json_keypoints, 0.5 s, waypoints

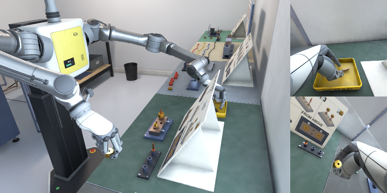R 580 -415 142, 0 0 -100, 100 -8 0, 21, tips 16 32 133, 26 68 135, 7 69 135, -11 47 60. L 848 177 32, 15 -44 -88, -95 -31 0, 7, tips 16 -34 134, 17 -67 136, 7 -47 80, -11 -44 71. Base. Camera 925 -837 589, -39 81 -44, 91 40 -7
{"right": {"points": [580.2, -415.3, 262.1, 559.5, -413.7, 142.2, 600.0, -417.1, 142.1], "thumb": [15.5, 31.7, 133.3], "index": [26.1, 68.4, 135.2], "middle": [7.4, 68.7, 134.9], "ring": [-10.7, 46.9, 60.2]}, "left": {"points": [831.0, 230.1, 138.2, 835.8, 172.8, 32.1, 861.1, 181.1, 32.1], "thumb": [15.9, -34.3, 134.3], "index": [16.5, -67.4, 136.0], "middle": [6.8, -46.9, 79.8], "ring": [-11.1, -43.7, 71.1]}, "base": [0.0, 0.0, 0.000]}

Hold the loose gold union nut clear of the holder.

{"right": {"points": [580.4, -414.8, 262.2, 567.0, -413.7, 142.3, 593.0, -415.9, 142.2], "thumb": [7.6, 58.9, 123.5], "index": [23.6, 54.9, 130.6], "middle": [5.7, 55.7, 129.5], "ring": [-10.7, 47.0, 60.2]}, "left": {"points": [809.2, 230.9, 208.5, 813.1, 173.9, 102.1, 839.1, 182.3, 102.1], "thumb": [15.5, -34.2, 134.3], "index": [16.4, -66.7, 135.9], "middle": [6.7, -46.9, 80.0], "ring": [-11.1, -43.5, 70.9]}, "base": [0.3, -0.1, -0.001]}
